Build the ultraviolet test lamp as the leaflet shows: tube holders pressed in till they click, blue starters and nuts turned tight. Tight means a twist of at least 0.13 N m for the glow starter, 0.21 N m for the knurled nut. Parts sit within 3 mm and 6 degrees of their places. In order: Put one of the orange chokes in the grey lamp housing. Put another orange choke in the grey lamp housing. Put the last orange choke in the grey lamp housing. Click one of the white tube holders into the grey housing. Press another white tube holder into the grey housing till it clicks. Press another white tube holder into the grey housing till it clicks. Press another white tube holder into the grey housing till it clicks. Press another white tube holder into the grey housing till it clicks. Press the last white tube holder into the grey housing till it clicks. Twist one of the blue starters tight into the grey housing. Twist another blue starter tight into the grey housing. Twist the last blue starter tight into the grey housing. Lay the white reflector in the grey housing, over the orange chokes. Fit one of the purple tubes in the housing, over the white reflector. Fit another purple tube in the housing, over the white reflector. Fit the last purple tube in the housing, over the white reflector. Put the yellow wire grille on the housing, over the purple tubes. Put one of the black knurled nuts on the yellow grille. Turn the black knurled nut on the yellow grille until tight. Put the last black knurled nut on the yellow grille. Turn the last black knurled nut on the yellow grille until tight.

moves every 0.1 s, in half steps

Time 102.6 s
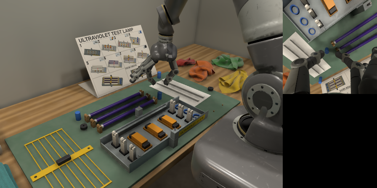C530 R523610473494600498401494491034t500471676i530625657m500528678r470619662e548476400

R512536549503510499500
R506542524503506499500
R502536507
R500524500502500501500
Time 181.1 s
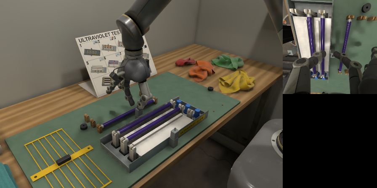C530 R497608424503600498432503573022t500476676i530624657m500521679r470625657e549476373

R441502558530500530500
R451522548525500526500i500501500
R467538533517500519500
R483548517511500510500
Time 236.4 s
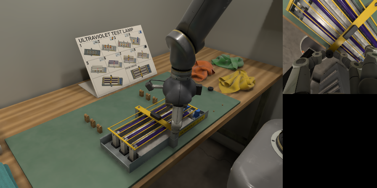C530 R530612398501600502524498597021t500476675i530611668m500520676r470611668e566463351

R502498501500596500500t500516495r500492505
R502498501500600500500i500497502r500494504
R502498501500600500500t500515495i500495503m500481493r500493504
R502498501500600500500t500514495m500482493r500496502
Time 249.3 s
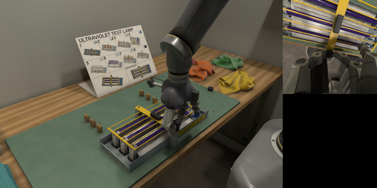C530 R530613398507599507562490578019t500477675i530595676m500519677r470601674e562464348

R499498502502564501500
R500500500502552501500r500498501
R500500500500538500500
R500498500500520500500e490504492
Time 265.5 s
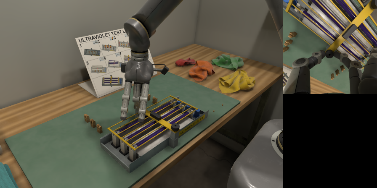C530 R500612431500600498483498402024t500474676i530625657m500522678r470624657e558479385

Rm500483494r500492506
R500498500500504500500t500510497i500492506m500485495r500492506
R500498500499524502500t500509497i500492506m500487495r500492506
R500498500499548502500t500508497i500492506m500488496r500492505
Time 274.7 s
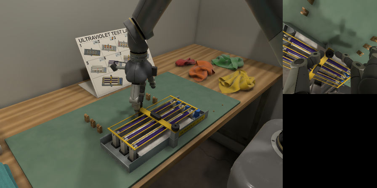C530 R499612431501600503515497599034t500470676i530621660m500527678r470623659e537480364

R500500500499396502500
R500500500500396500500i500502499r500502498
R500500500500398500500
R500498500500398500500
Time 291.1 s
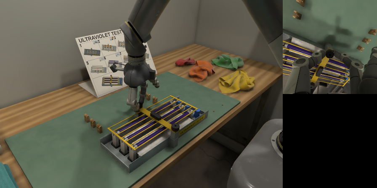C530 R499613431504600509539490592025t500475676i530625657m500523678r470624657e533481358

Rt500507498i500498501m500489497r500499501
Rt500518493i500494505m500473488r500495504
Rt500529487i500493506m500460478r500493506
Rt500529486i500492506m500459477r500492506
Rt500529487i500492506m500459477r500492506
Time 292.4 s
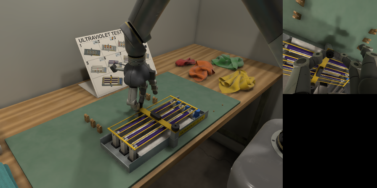C530 R499613431504600509539490591020t500478675i530598675m500521677r470598674e533481358

Rt500528487i500497501r500496502
hold
hold
R502496501502508501500
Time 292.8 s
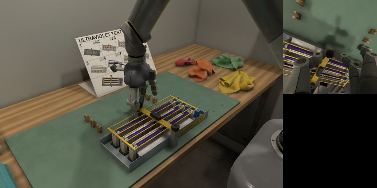C530 R499613431504600509540490591019t500478675i530595676m500520677r470595676e533481358

R502496501502520501500
R502496501500534500500
R502496501500546500500
R501496503500552500500
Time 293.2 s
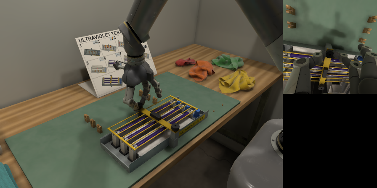C530 R499613431506599508560490579019t500478675i530595676m500520677r470595676e530482356

R500496500500554500500
R500496500500546500500
R502496501500536500500
R502496501501522498500
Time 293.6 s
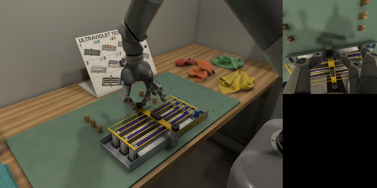C530 R499613431508600505585490552019t500478675i530595676m500520677r470595676e526485355

hold
hold
R502498501502510501500
R502498501500520500500
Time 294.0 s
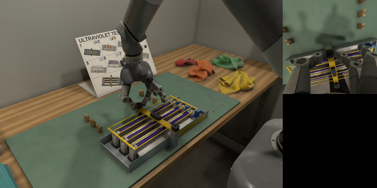C530 R499613431509599505588490546019t500478675i530595676m500520677r470595676e525486354

R502496501500524500500
R502498501500522500500
R502498501500514500500
hold
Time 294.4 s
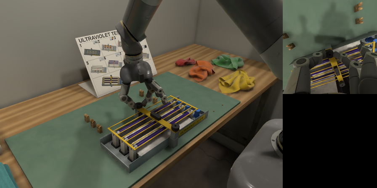C530 R499613431509599503593490535019t500478675i530595676m500520677r470595676e523487354

hold
R502496501500510500500
R502498501500520500500
R502498501500524500500
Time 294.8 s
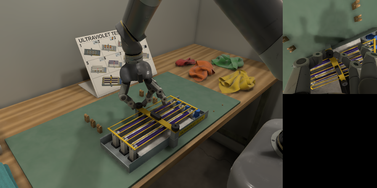C530 R499613431510600503595490529019t500478675i530595676m500520677r470595676e523488353

R502496501501524498500
hold
R503498499500506500500
hold
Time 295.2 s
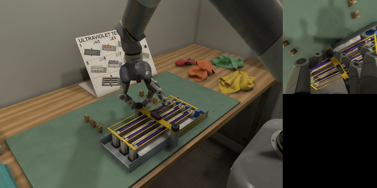C530 R499613431510599502598490519019t500478675i530595676m500520677r470595676e521489353

hold
R502496501500498500500t500515495m500478491
R502496501500494500500t500499500m500499500
R503494499501494498500t500499500m500501500
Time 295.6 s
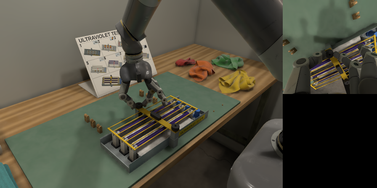C530 R500613431510600502597490522021t500476675i530595676m500520678r470595676e522489353

R501492498t500498500m500502500
R500488500500500500500t500498499m500504499
R502480501t500496500i500508496m500505500r500509496
R506464496t500495500i500519490m500505500r500517491
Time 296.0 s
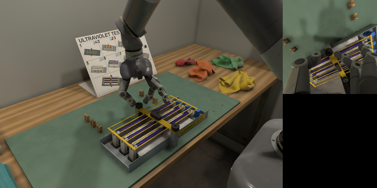C530 R500609431510599502597490523030t500472675i530599674m500525677r470600674e523487352

R509450486499498502500t500495501i500520488m500505501r500517490
R522436474499500504500t500488501i500517488m500512501r500516489
R537426462500500506500t500481500i500512491m500520500r500514489
R548422449497500508500t500477500i500509493m500523500r500511492
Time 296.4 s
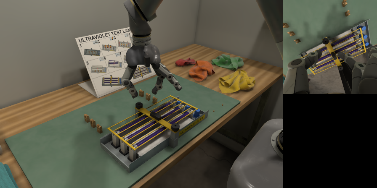C530 R505596426507600502597493523051t500462676i530620661m500536678r470618663e535477346

R554422445497500508500
R551428448498500506500r500503498e608446466
R545436452497500503500i500502498r500501499
R532452463497500503500i500503497
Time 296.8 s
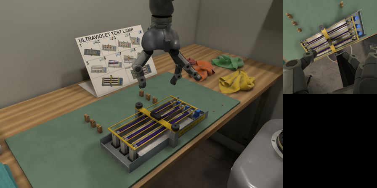C530 R516579413500600501597500523084t500445676i530622659m500552678r470624658e560464339

R523468476
R512484490i500504497r500503497
R501496496498500499500
Ri500502498
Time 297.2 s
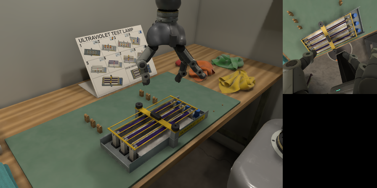C530 R518576411499600501597501523084t500445676i530624658m500553678r470622659e571461340

hold
hold
hold
hold
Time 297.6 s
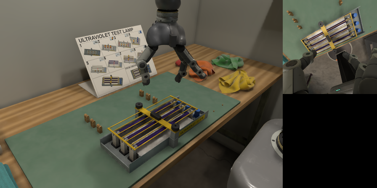C530 R518576411500600500597500523084t500445676i530625657m500553678r470622659e570461340

hold
hold
hold
hold
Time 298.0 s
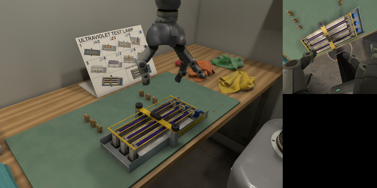C530 R518576411500600500597500523084t500445676i530625657m500553678r470622659e570461340

hold
hold
hold
hold
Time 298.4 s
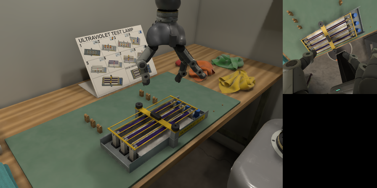C530 R518576411500600500597500523084t500445676i530625657m500553678r470622659e570461340

done
